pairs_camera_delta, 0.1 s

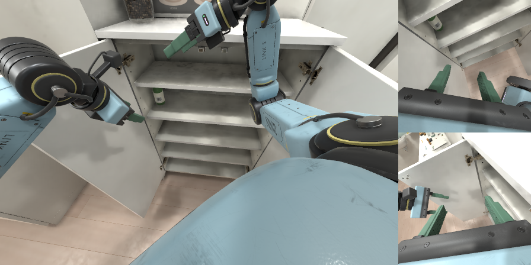R -55 -219 349, -80 24 55, 32 -60 74, 81. L -197 -62 394, 12 10 99, 73 66 -16, 56. Camera 1213, 0 -68 -73

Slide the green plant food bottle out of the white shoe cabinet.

R: position x=+0 y=+14 z=+15 | L: position x=+0 y=+14 z=+15
